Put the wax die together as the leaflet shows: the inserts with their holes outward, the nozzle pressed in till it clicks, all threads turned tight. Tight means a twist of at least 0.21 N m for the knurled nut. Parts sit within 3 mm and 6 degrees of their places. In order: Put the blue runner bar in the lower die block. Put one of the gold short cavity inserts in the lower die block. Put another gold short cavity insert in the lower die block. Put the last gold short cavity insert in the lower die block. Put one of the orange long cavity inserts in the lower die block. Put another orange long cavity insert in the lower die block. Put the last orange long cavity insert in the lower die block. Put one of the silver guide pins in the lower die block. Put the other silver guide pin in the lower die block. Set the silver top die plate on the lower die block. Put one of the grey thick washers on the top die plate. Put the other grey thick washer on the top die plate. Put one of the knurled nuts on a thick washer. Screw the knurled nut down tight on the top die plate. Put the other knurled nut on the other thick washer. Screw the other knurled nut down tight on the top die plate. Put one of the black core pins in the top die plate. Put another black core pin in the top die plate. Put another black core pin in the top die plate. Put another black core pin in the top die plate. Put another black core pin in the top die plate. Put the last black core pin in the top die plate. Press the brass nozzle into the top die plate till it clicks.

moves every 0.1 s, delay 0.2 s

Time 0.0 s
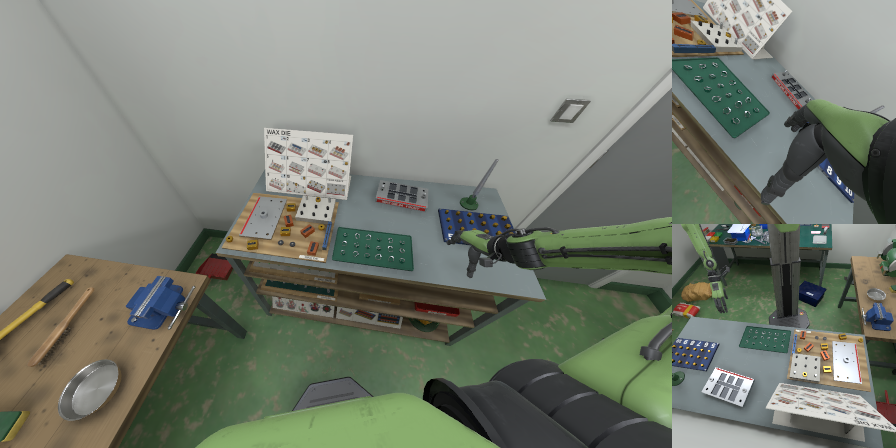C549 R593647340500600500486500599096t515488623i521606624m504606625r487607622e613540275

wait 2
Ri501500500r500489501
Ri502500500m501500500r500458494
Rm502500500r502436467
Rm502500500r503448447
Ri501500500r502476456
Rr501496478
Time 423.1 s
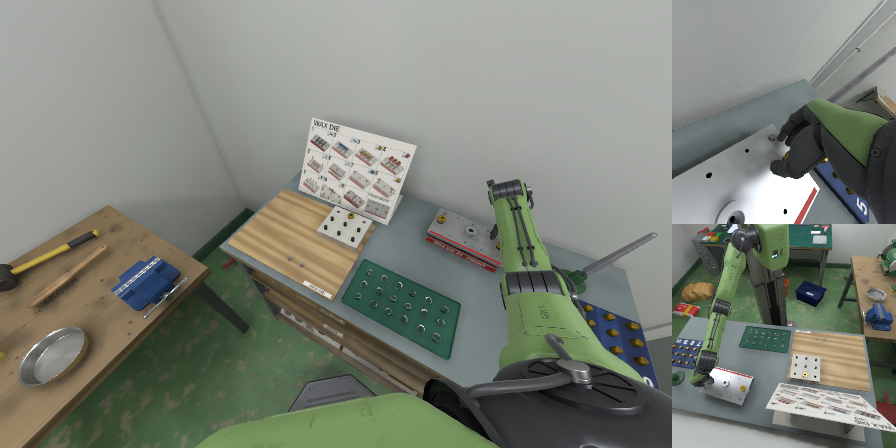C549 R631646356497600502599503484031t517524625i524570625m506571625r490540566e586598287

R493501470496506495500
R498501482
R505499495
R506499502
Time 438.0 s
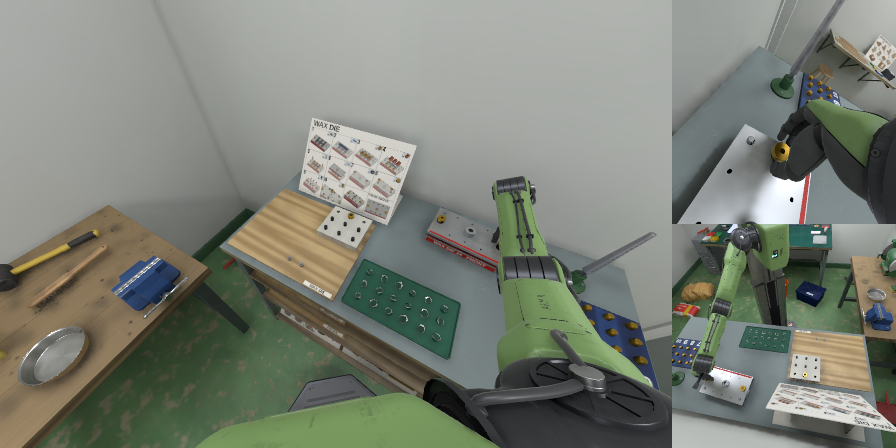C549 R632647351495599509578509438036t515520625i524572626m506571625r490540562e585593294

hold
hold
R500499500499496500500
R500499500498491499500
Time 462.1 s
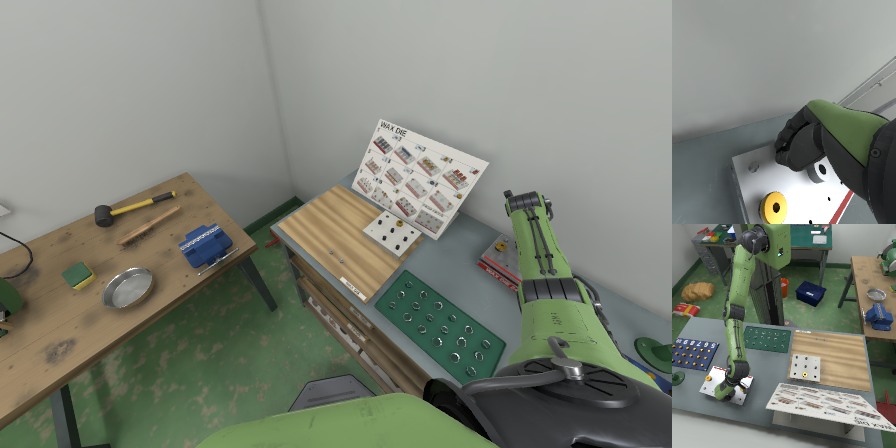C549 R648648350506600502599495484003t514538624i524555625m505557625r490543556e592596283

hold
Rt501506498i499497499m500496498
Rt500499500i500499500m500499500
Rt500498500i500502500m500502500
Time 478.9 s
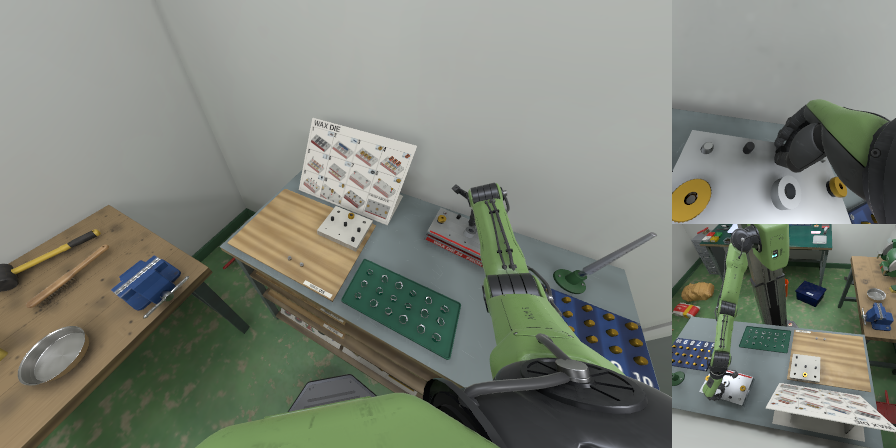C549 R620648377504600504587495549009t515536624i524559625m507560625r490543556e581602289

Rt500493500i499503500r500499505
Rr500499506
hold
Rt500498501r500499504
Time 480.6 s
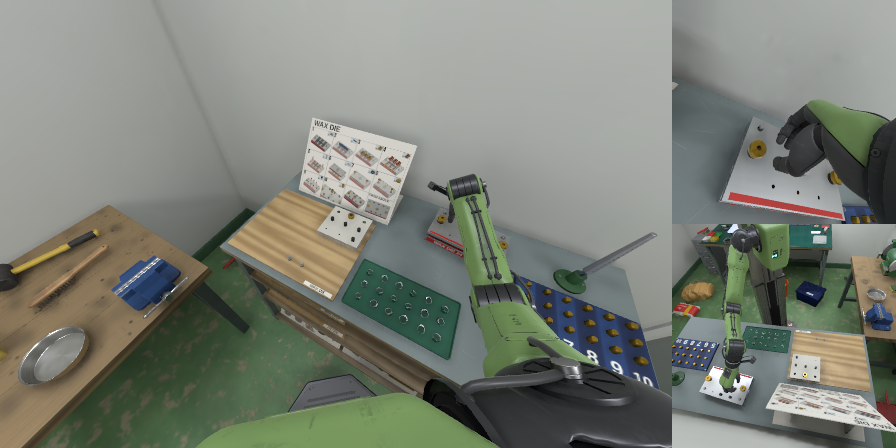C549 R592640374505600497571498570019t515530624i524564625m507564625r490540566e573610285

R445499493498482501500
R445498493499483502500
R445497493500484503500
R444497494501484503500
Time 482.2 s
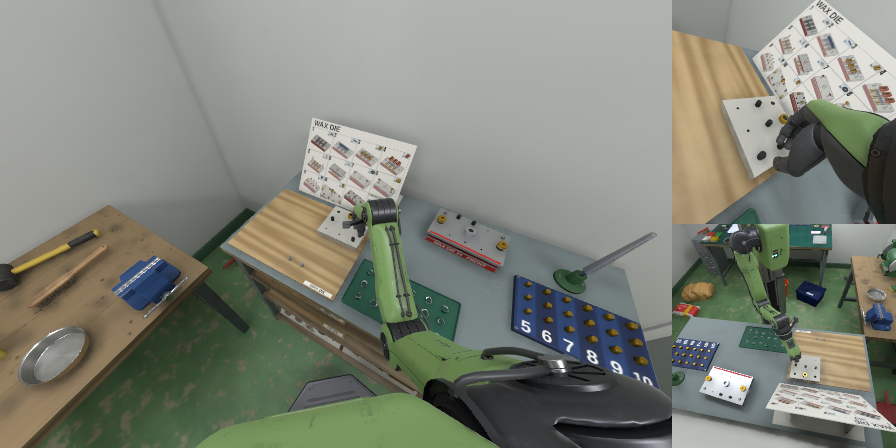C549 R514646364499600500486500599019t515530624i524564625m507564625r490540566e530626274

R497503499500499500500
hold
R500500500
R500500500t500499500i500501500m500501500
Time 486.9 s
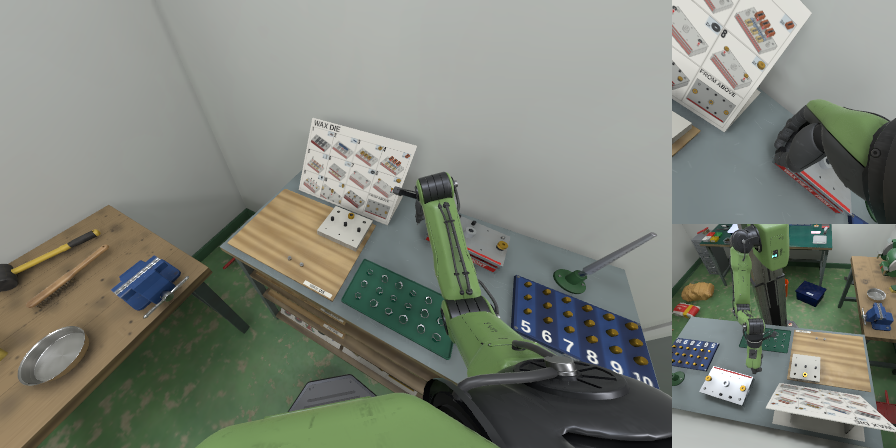C549 R569632368504600494555503584004t515536624i524556625m506556625r490542556e567614284

R555502503501519498500
R556500503502519498500t500508497i499494498r500501500
R557500504504519498500t500510497m500495498
R557500503504519499500t500511496i498493497m500494497
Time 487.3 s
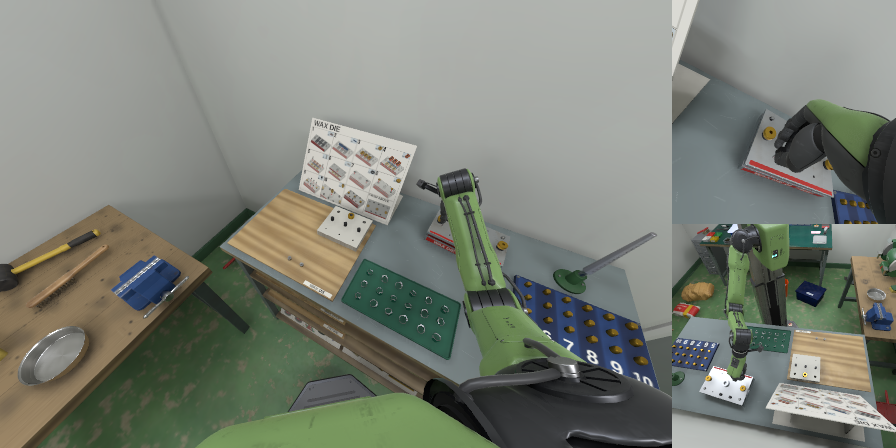C549 R591634369504600493576502565004t515536624i524556625m506556625r490542556e576608286

R556500502505518499500t501512496
R554501499505516499500
R547502497504514499500
R538502496504511499500
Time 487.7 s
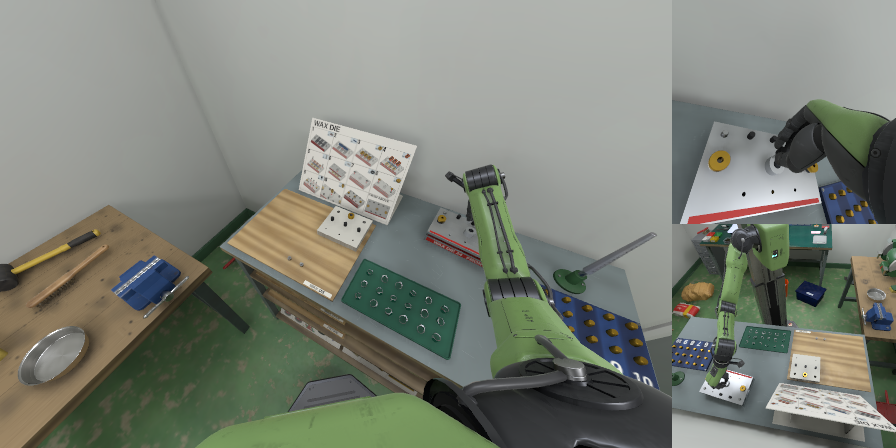C549 R614634371504600497590497543004t514537624i523555625m506556625r490543556e583601288

R528501497503508499500
R519501497502505499500
R510500497501503499500
R503500498
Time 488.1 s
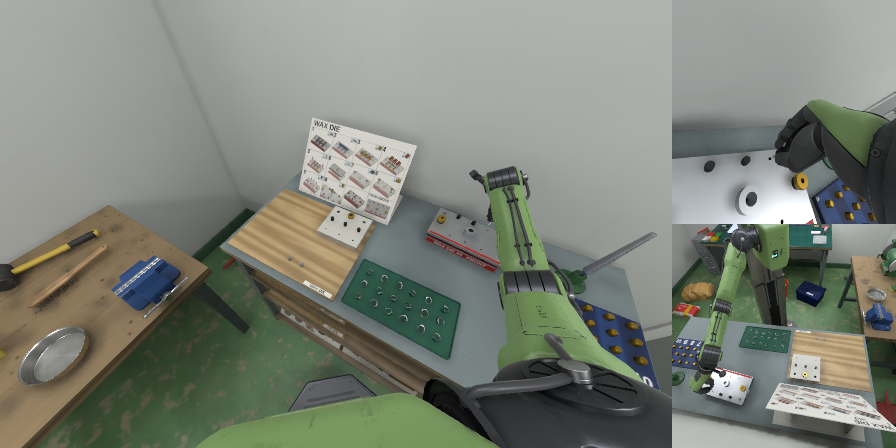C549 R629635370504600501595495529004t514537624i523555625m506556625r490543556e586597289

hold
hold
R499500500500500500500
hold
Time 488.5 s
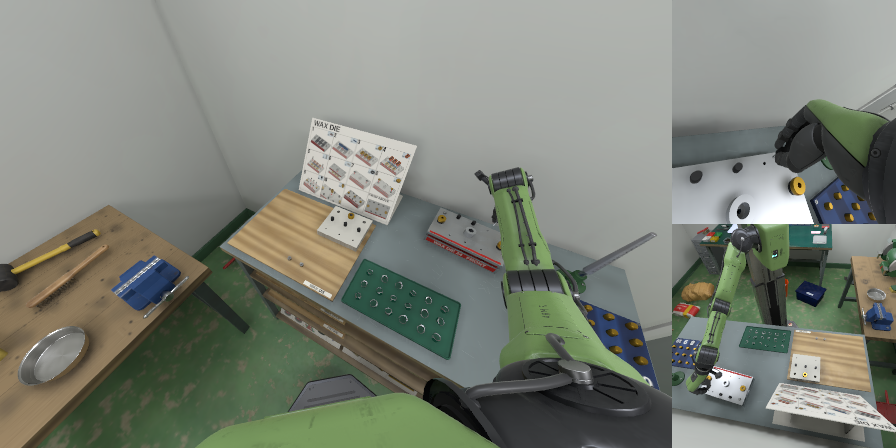C549 R630635369505600502596494528004t514537624i523555625m506556625r490543556e587597288

hold
hold
R499500500
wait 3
R500509501501502501500
R500517501502503502500
R499518500501502502500
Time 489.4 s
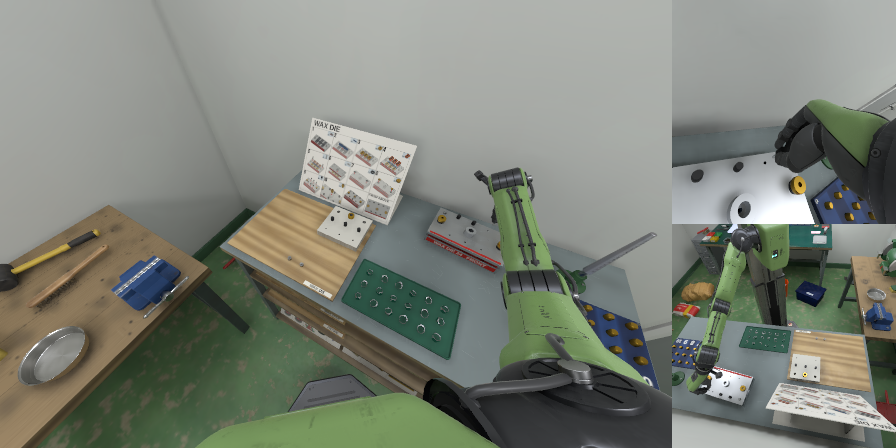C549 R630636369505600503596495527004t514537624i523555625m506556625r490543556e587597288

R500512500
R500506500
hold
R499500500
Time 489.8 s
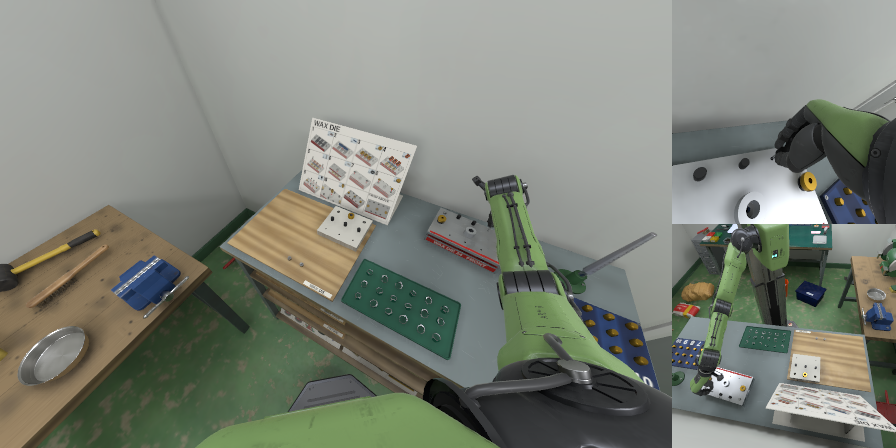C549 R630642369503600504597497526004t514537624i523555625m506556625r490543556e586598289

hold
R499500500500500500500
R500501500499499500500
R500502500499497499500
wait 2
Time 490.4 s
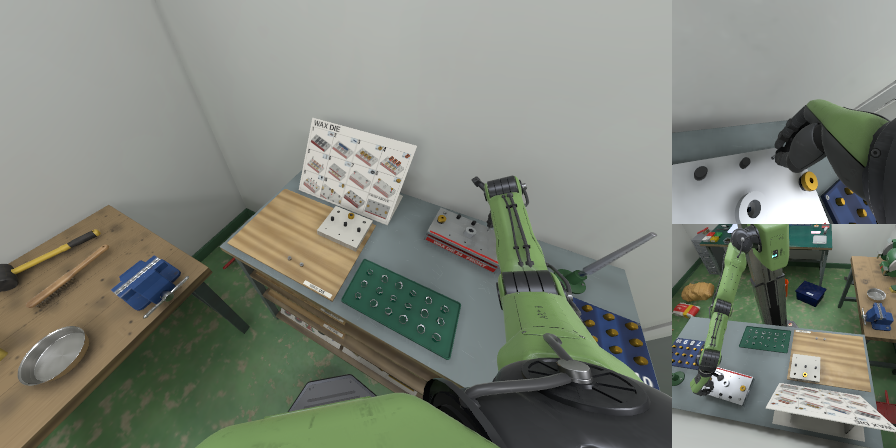C549 R630642369503600503596497527004t514537624i523555625m506556625r490543556e585598289

R500500501
R500501501
R499502500
R499502500
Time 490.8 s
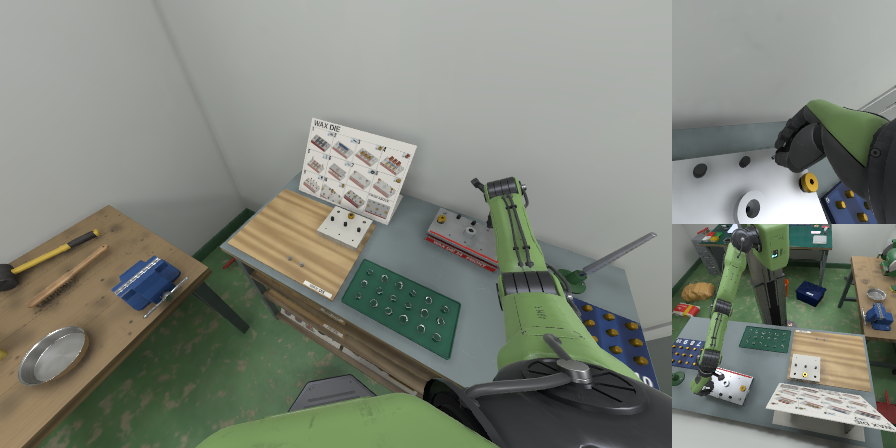C549 R630643369503600503596496528004t514537624i523555625m506556625r490543556e585598288

R500502500
R500501500
hold
hold
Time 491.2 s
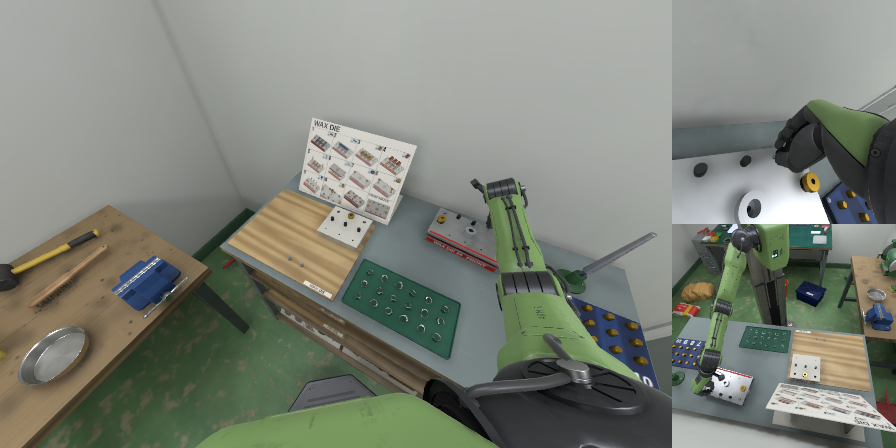C549 R630644369503600503596496528004t514537624i523555625m506556625r490543556e585598288

hold
R500502500500499500500
R500504500
hold
R500501500
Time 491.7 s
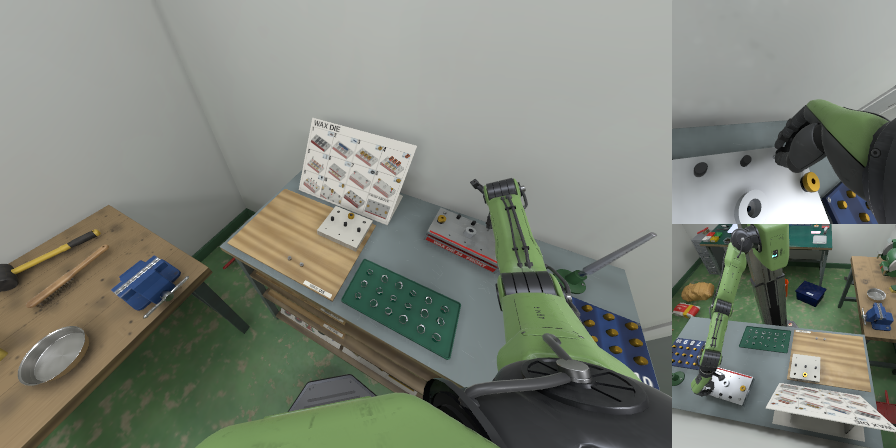C549 R630644369503600503596496529004t514537624i523555625m506556625r490543556e585599288

R500502500
R500504500500499500500
hold
R500502500
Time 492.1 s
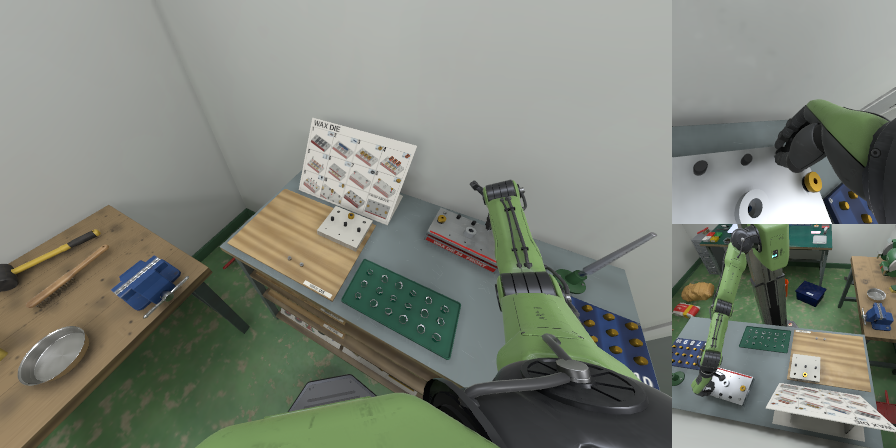C549 R630645369503600503596496529004t514537624i523555625m506556625r490543556e585599288

R500504500
R500506500
R499508500499499500500
R500500500499500500500
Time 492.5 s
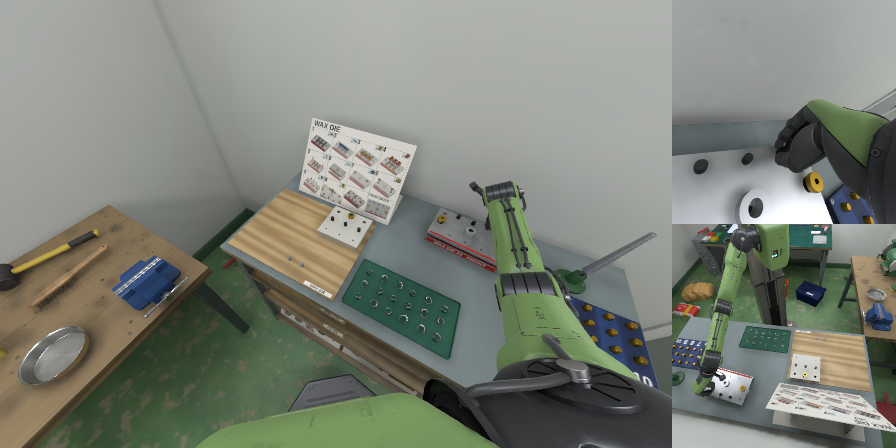C549 R630646370503600503595496530004t514537624i523555625m506556625r490543556e585599289

hold
hold
hold
hold
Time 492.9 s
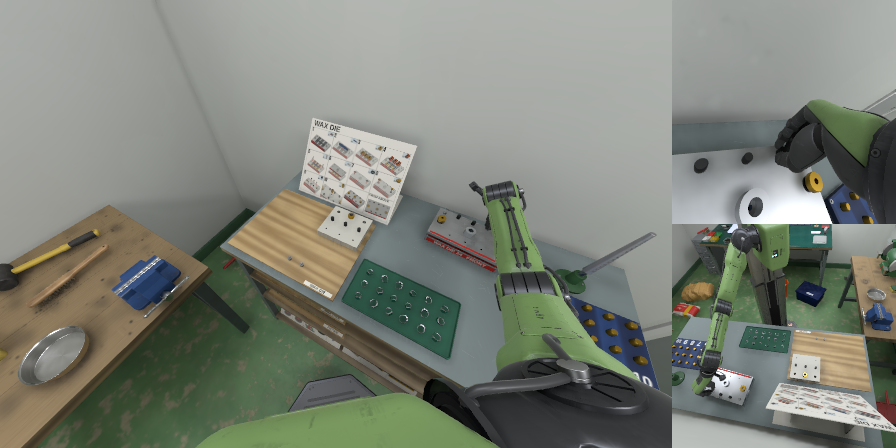C549 R630646369503600503595496530004t514537624i523555625m506556625r490543556e585599288

hold
R499500500
R497499499
R497499499
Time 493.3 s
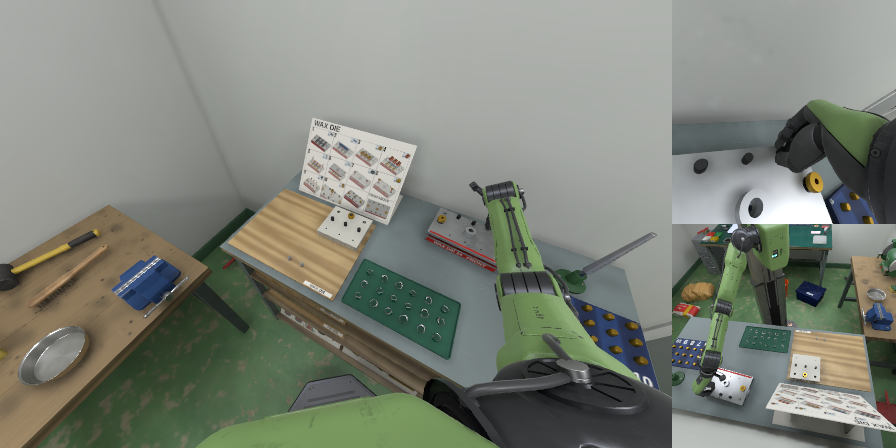C549 R630646369503600503595496530004t514537624i523555625m506556625r490543556e585599288

hold
R498499500
R497499500
R497500500
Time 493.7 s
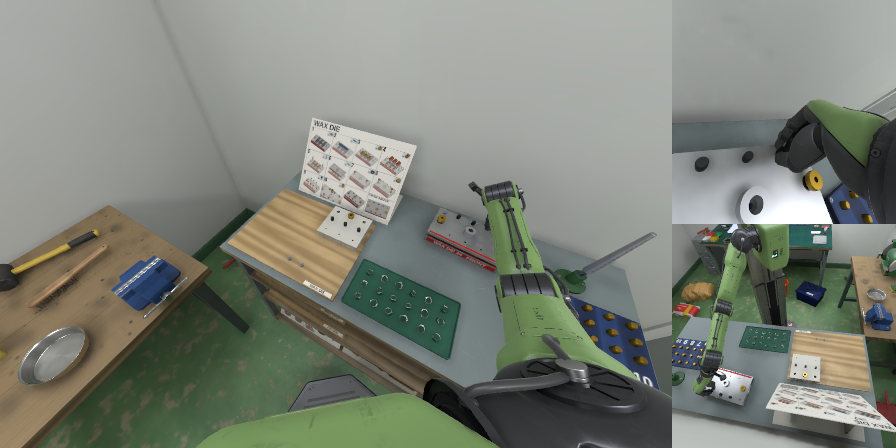C549 R629646369503600502595496530004t514537624i523555625m506556625r490543556e585599288

R497501500
R498502500
R498504500
R498504500500499500500
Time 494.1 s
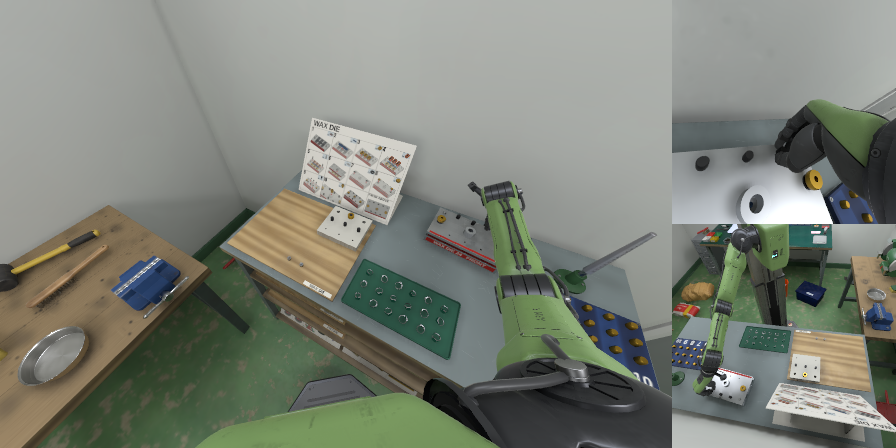C549 R629646369503600503595496530004t514537624i523555625m506556625r490543556e585600287

R500500500500500500500
R499499500
hold
hold
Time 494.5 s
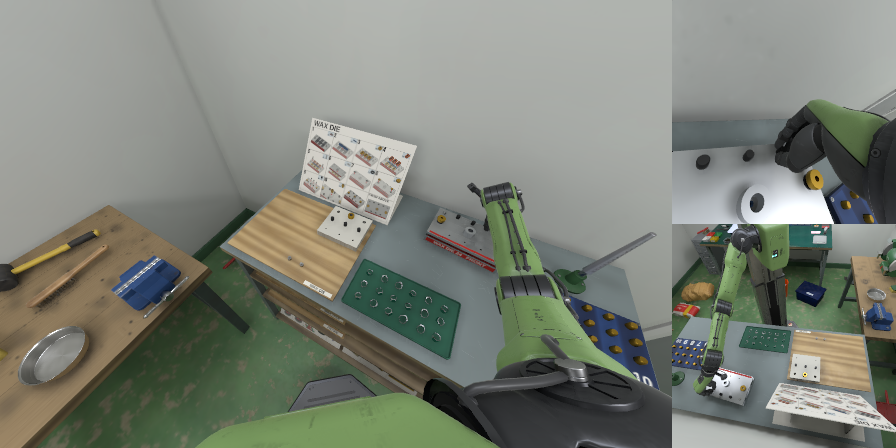C549 R629646369504600503595496530004t514537624i523555625m506556625r490543556e585600287

hold
R499500501
hold
hold
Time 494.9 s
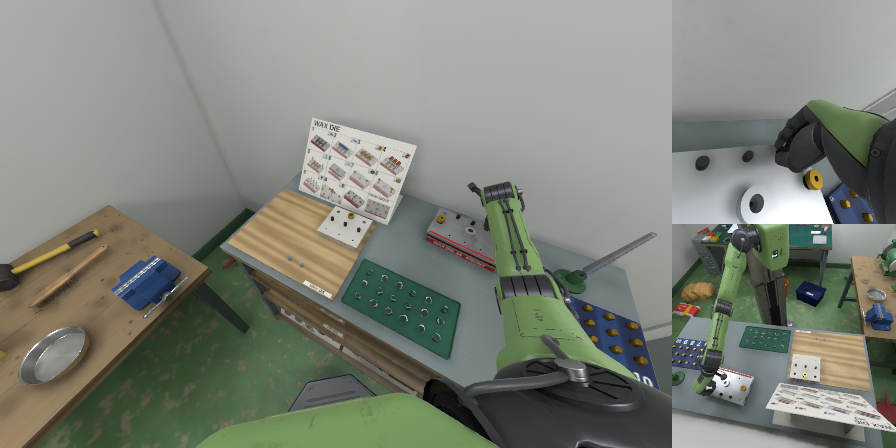C549 R629646369503600503595496530004t514537624i523555625m506556625r490543556e585600287

R500499501
hold
hold
R498499500
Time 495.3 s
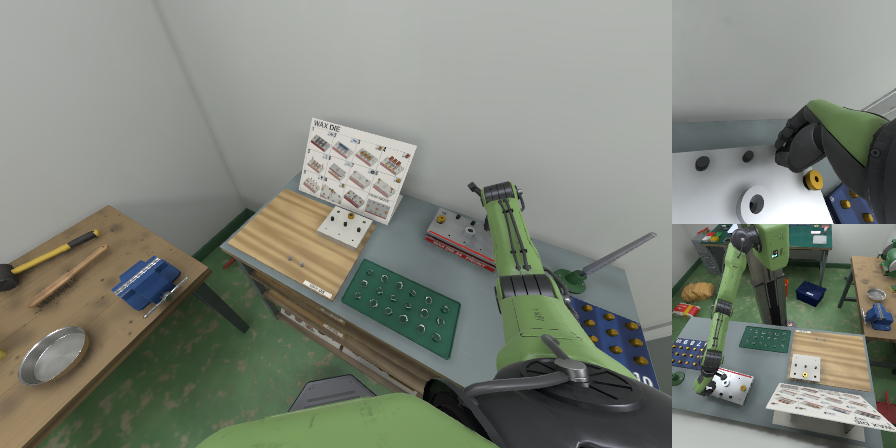C549 R629646369503600503595496530004t514537624i523555625m506556625r490543556e585599288

hold
R498500500t503511497m500493497
R498501500500499500500
R498503500
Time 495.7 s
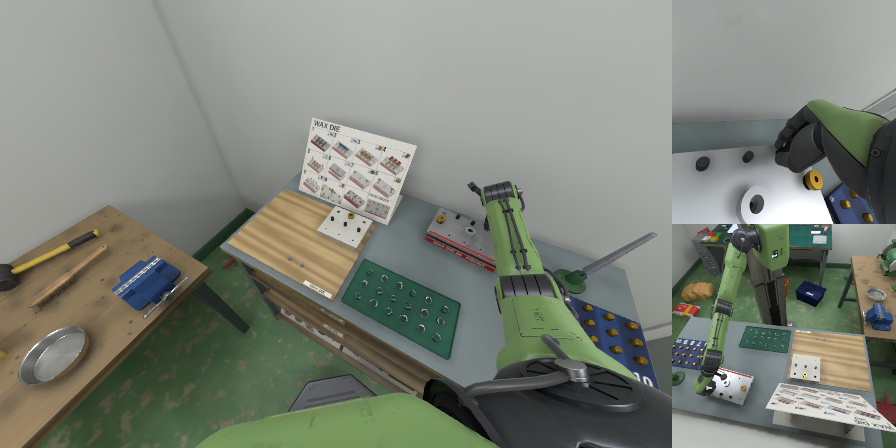C549 R629646369503600503595496530004t514537624i523555625m506556625r490543556e585600287

R499504500
R499504500
hold
hold
